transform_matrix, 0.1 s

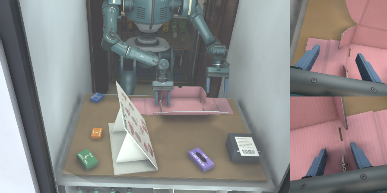R 512 32 833, 49 -1 -87, -3 -100 -1, 52. L 549 303 934, 48 -4 -88, -9 -100 0, 80. Base. Camera 1785 -225 1769, -82 10 -57, 10 99 4
right matrix: 0.871 -0.025 0.491 0.512 -0.025 -1.000 -0.008 0.032 0.491 -0.006 -0.871 0.833; gripper: 0.052
left matrix: 0.873 -0.087 0.480 0.549 -0.076 -0.996 -0.043 0.303 0.482 0.002 -0.876 0.934; gripper: 0.080
base: 0.000 0.000 0.000

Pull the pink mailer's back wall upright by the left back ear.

right matrix: 0.867 -0.030 0.497 0.512 -0.029 -1.000 -0.010 0.033 0.497 -0.006 -0.868 0.828
left matrix: 0.932 -0.091 0.351 0.564 -0.063 -0.994 -0.092 0.277 0.357 0.063 -0.932 0.929
